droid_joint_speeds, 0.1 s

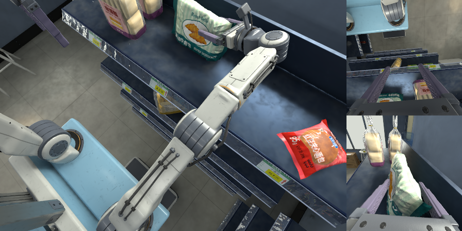R joints 2 58 33 67 78 93, 927 7 1415, 23 89 -39, 97 -25 0, 80. L joints 8 -7 74 0 113 -8, 529 221 1574, 0 0 -100, 0 100 0, 80. Torso joints 940. Camera 478 -247 1884, 23 28 -93, 65 -76 -7

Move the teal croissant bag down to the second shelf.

[-0.01, -0.05, 0.08, 0.01, -0.02, -0.03, 0.00, 0.01, 0.00, 0.00, 0.00, 0.00, -0.01, 0.00, 0.000]
